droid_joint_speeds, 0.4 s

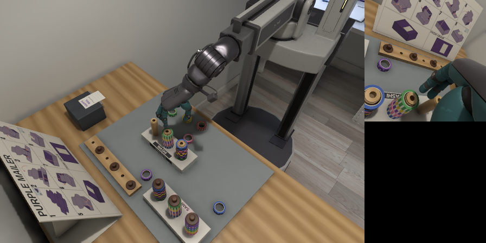R joints 1 92 55 -24 -63 43, 681 -61 160, 0 0 -100, 79 -62 0, 53, tips 15 12 122, 24 81 123, 6 81 124, -8 31 74, -18 32 66. Torso joints 701. Base. Camera 1087 303 805, -49 -41 -77, -62 78 -1

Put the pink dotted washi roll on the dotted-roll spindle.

[-0.24, -0.27, 0.029, -0.47, -0.58, 1.52, 0.44, 0.000, 0.000, 0.000, 0.000, 0.000, 0.000, 0.000, 0.000, 0.000, 0.000, 0.000, 0.006, -0.001, 0.001, 0.011, 0.000, 0.000, 0.000, 0.000]
